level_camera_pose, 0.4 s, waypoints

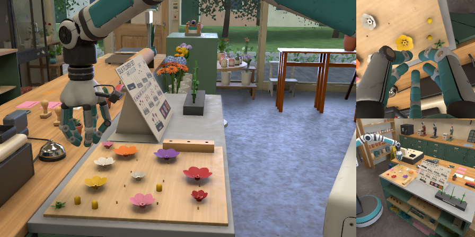R -224 321 900, 0 100 0, -100 0 -9, 29, tips 0 -22 146, 21 -7 146, 13 18 146, -13 18 146, -21 -7 146. Base. Camera 484, 0 29 96, 100 -1 0
R444580475500600500400500491029t500500500i500500500m500500500r500500500l500500500 B500500500

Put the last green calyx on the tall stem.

R426606460500600500404500473028i499500500m499499500r501499500
